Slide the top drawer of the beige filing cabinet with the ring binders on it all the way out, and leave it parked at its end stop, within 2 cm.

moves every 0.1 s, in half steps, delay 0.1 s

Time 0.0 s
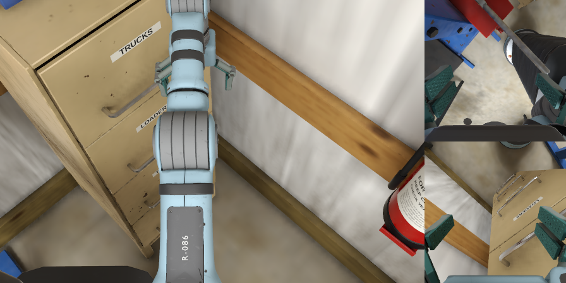C560 R487678385500600500400500499120e488631326 L341640296500600500600500501120e336601239

hold
R509504505501498497500
R522510511503494492494
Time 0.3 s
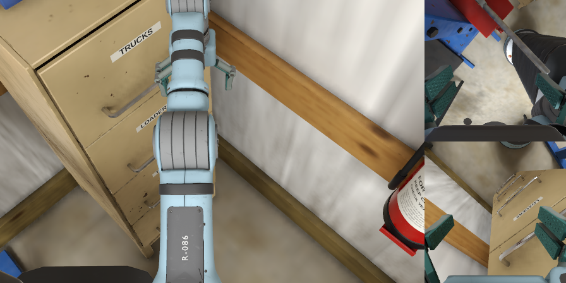C560 R487678386500600500400500499120e488631326 L341640296500600500600500501120e336601239

R537518522506490483500e503548512
R551526531509484475494e503578518
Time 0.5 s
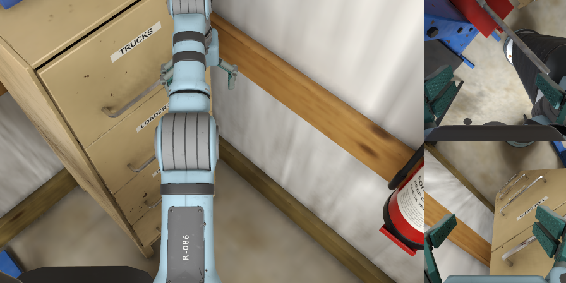C560 R490679387504600502400504496114e488633327 L341640296500600500600500501120e336601239

R554530534514482471500e497592520
R547528531516482470494
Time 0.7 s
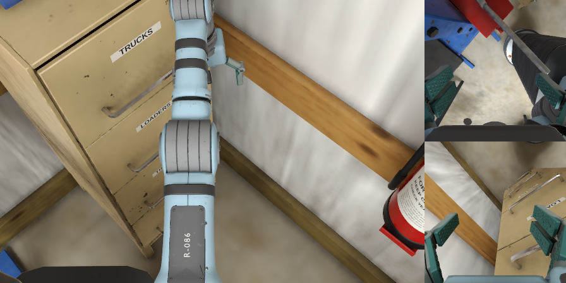C560 R496682391514599506402514490109e488641329 L341640296500600500600500501120e336601239

R536526527518482469500
R526522522521484470494
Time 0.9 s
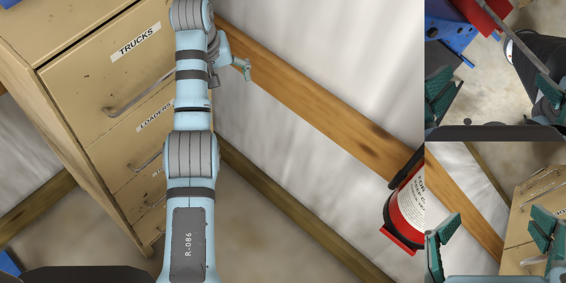C560 R501685394524596513405526485103e488651331 L341640296500600500600500501120e336601239

R516520519523484471500
R508516514525484475493
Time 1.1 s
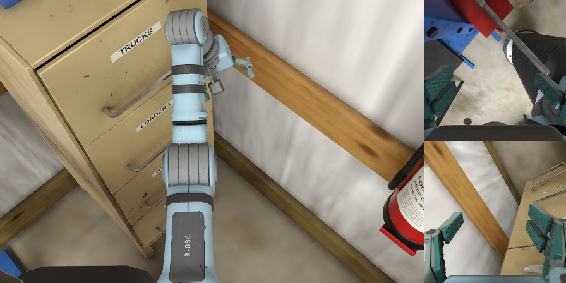C560 R504688396532592523409537481098e487661331 L341640296500600500600500501120e336601239

R501516513527484476500
R496514510528486478493
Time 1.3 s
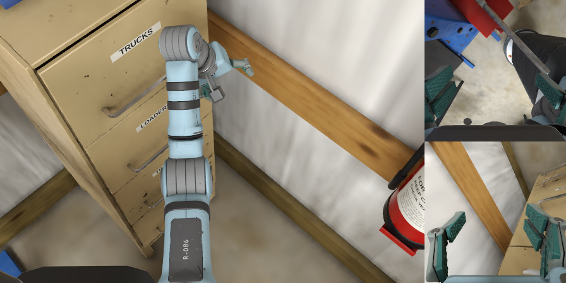C560 R504689398538586534414547480091e485671329 L341640296500600500600500501120e336601239

R492512507529486480500
R491510504529486482493
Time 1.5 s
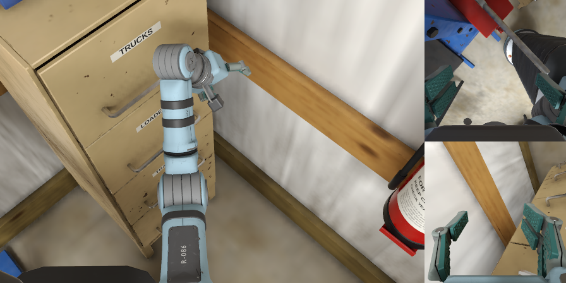C560 R503691399543578545419555481085e482680327 L341640296500600500600500501120e336601239

R491508504533486485500
R493506503533486487494
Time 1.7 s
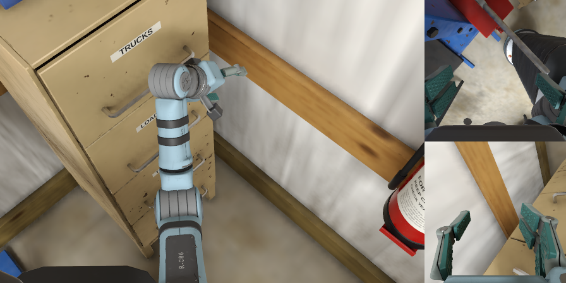C560 R502692399544570556424562483078e479689323 L341640296500600500600500501120e336601239

R494504502533488487500
R497502503533488487493
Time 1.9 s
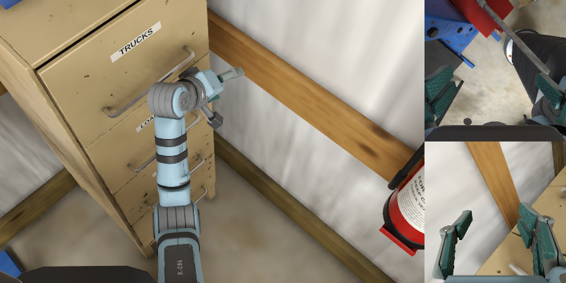C560 R502692400544560567427568488073e478696318 L341640296500600500600500501120e336601239

R499500503533488487500
R498498501535488486493
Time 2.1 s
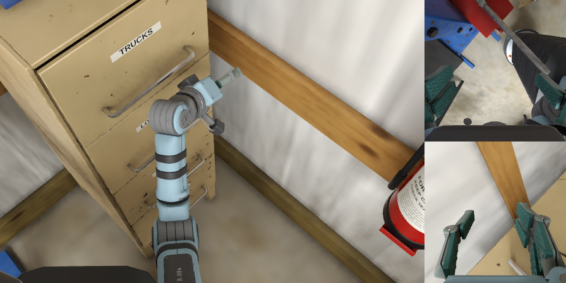C560 R501692400544549576431572493066e477703313 L341640296500600500600500501120e336601239

R498498501535488486500
R498498501533486487494
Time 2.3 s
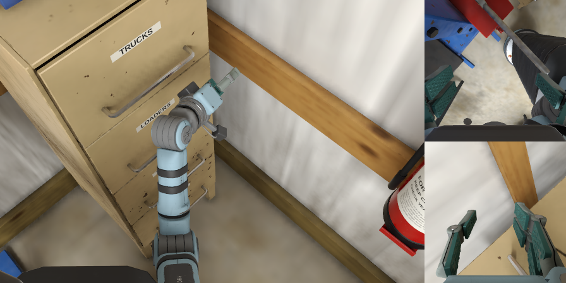C560 R501692400542536583435576500060e476709308 L341640296500600500600500501120e336601239

R498498501533484487500
R498498501533484487496
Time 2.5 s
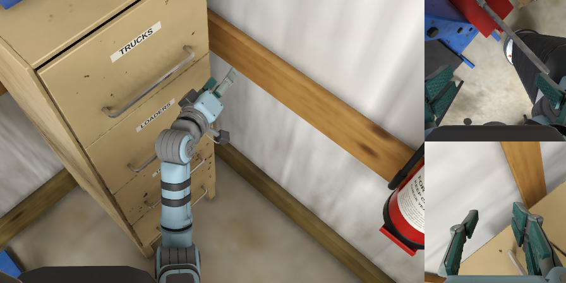C560 R501692400539524589439579506054e477713302 L341640296500600500600500501120e336601239

R497498499533482485500
R495500498531480486500
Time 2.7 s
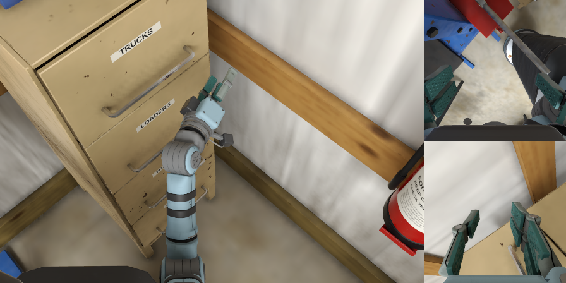C560 R501691400535510593443581512050e480717297 L341640296500600500600500501120e336601239

R492500497529480486500
R492502497529478486500
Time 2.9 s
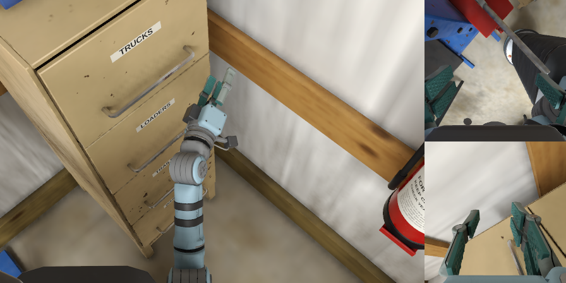C560 R500691400528498596446582517050e483721293 L341640296500600500600500501120e336601239

R491504495528476485500
R491504495526476485500
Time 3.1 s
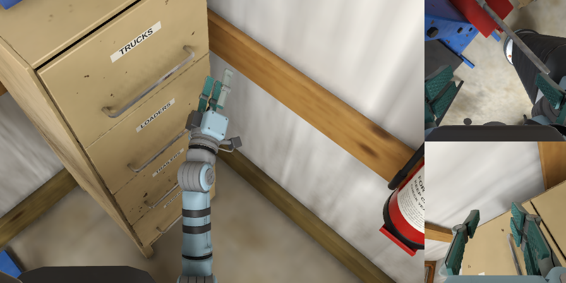C560 R499691399520486597449583522050e487723289 L341640296500600500600500501120e336601239

R491504493525476486500
R490506491524474484500
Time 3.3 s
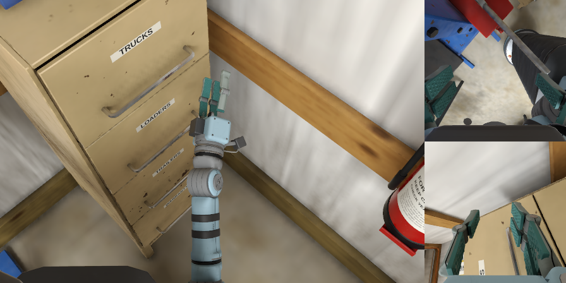C560 R498692399510476597452583526050e491724286 L341640296500600500600500501120e336601239

R493506492521472483500
R492508490520472481500
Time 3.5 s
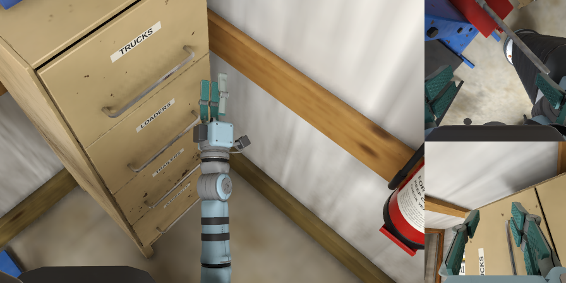C560 R497692398499467594454584529050e496724285 L341640296500600500600500501120e336601239

R492508490519472482500
R494506490516472481500
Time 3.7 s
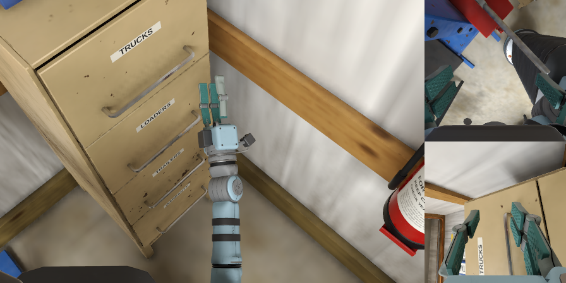C560 R496693396487461591457585531050e501724284 L341640296500600500600500501120e336601239

R492504490515470479500
R492504490513470480500
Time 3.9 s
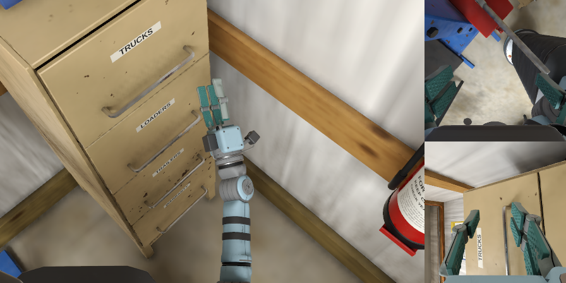C560 R495693395474456586460586531050e505722285 L341640296500600500600500501120e336601239

R492502490511470478500
R492502490509468479500
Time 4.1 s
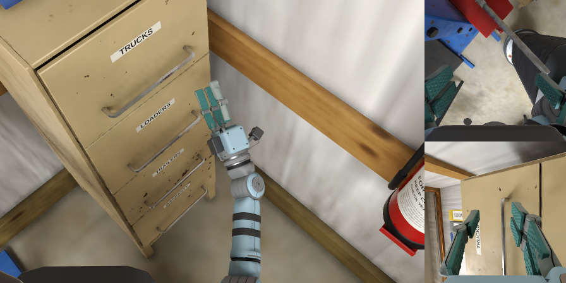C560 R494694394462455580463587531050e509720287 L341640296500600500600500501120e336601239

R492502490506468478500
R493502492506468476500
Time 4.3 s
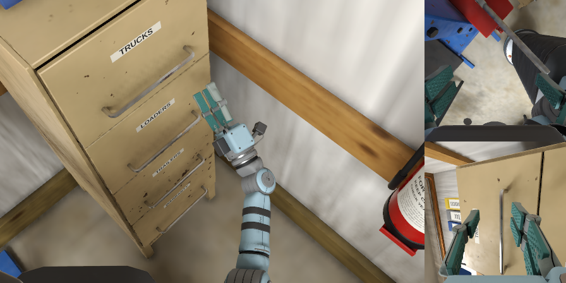C560 R493694393449456574466589530050e512718290 L341640296500600500600500501120e336601239

R493502492505470479500
R493500492501472480500
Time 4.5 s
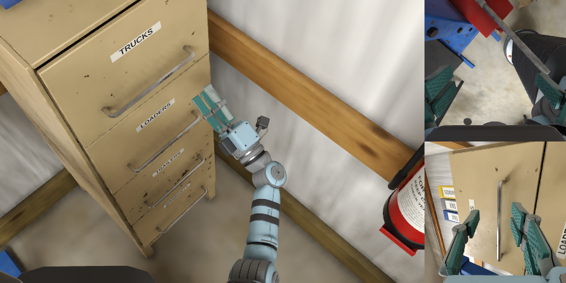C560 R492694391437459566470591528050e515714294 L341640296500600500600500501120e336601239

R495498493500478483500
R497498497498486490500
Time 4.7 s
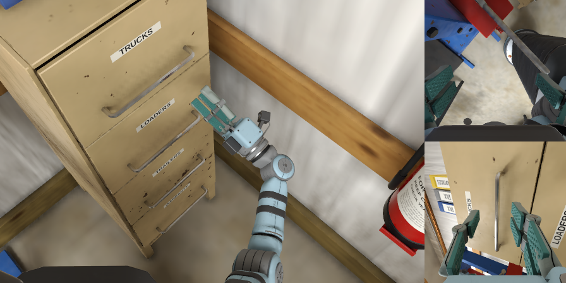C560 R491694390428463559474593526050e517711298 L341640296500600500600500501120e336601239

R499498498498492494500
hold
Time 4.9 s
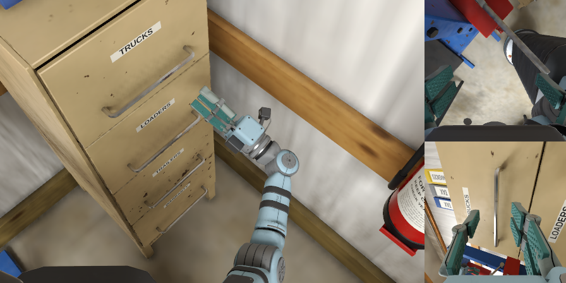C560 R491695390425466556475594524050e518708300 L341640296500600500600500501120e336601239

R500498500
hold
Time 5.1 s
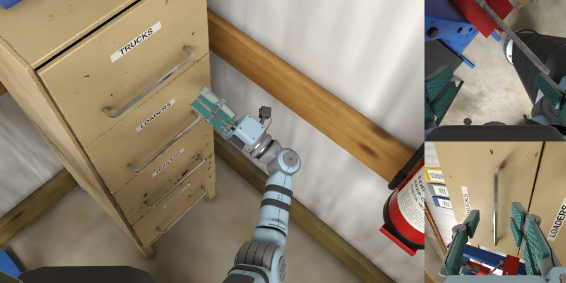C560 R491694390424467556476594524050e518708300 L341640296500600500600500501120e336601239

R500500500500500500495
R487494510
R469486525500500500491
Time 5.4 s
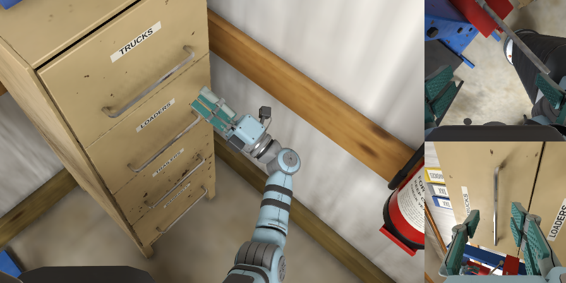C560 R491694390424467556476594524050e518708300 L341640296500600500600500501120e336601239

R451480539
R439474548500502500495
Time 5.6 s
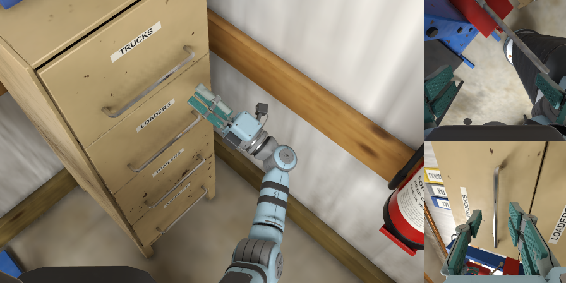C560 R488693392424466555476594524041e516707303 L341640296500600500600500501120e336601239

R439472548500502500500
R449476540500500500496
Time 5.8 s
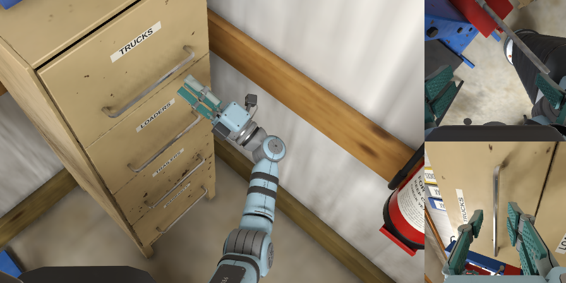C560 R481690398424466555475594524036e511705307 L341640296500600500600500501120e336601239

R464482527
R479490517
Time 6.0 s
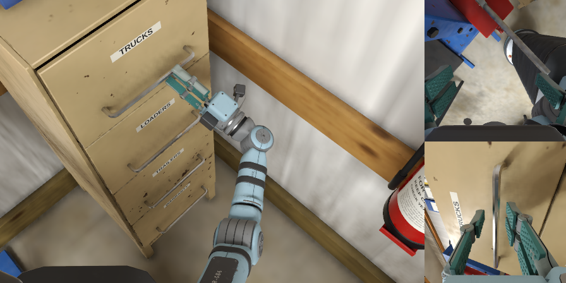C560 R475687402424465555475594524032e507702312 L341640296500600500600500501120e336601239

R488496509
hold
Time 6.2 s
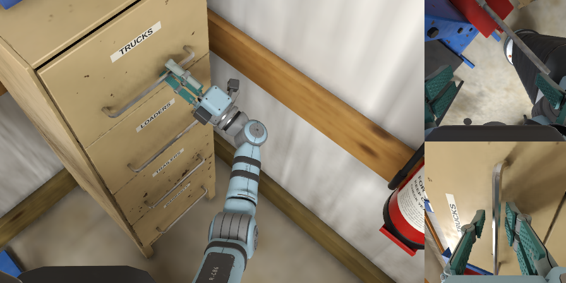C560 R472686404424466555475594524032e505701314 L341640296500600500600500501120e336601239

hold
R500500500500500500468
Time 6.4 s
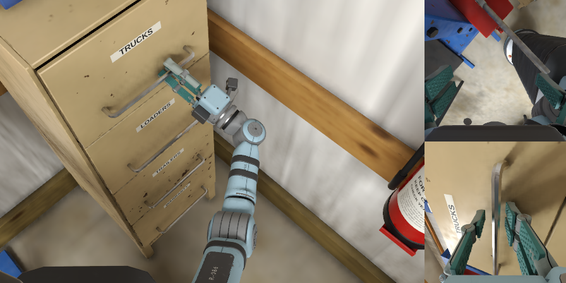C560 R472686404424466555475594524032e505701314 L341640296500600500600500501120e336601239

hold
hold
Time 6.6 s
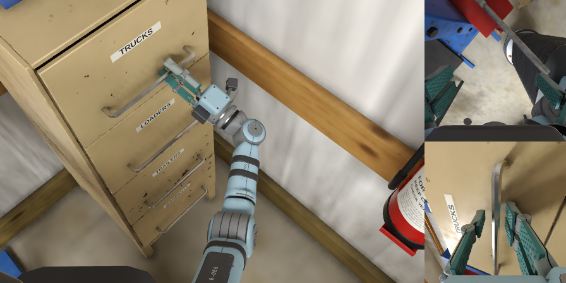C560 R472686404424466555475594524032e505701314 L341640296500600500600500501120e336601239

hold
hold
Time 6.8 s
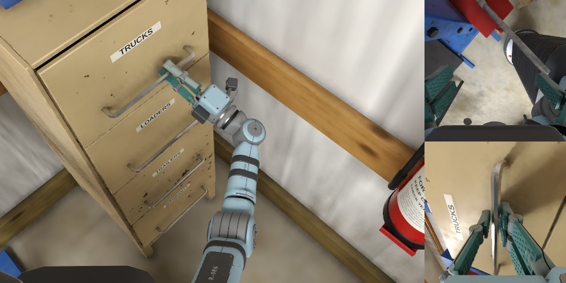C560 R472686405424466555476594524011e505701314 L341640296500600500600500501120e336601239

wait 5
R502496499
hold
hold
R503496497
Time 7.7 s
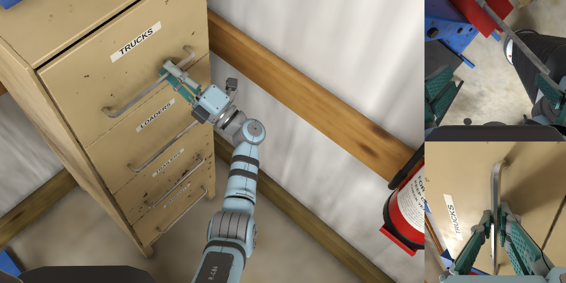C560 R472686405424466555476594524011e505701314 L341640296500600500600500501120e336601239

R512498491
R521498481
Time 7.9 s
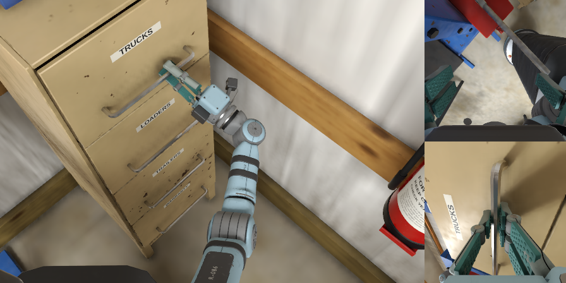C560 R472686405424466555476594524011e505701313 L341640296500600500600500501120e336601239

R538498461500500500500
R560498440
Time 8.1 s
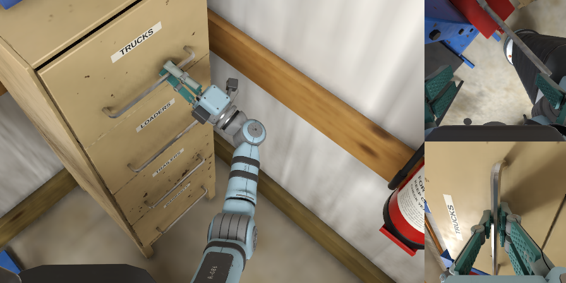C560 R472686404424467556476594524011e506702312 L340641297500600500600500501120e336601239

R580498424
R587498414
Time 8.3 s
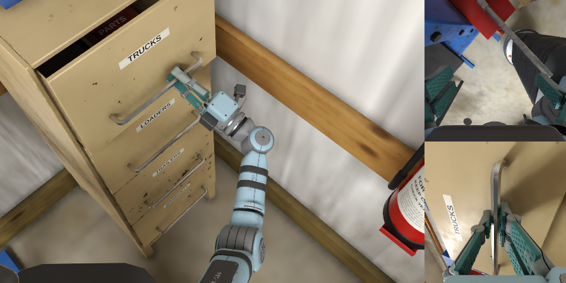C560 R478686398424467556476594523011e510706307 L340641297500600500600500501120e336601239

R589498414
R584498418
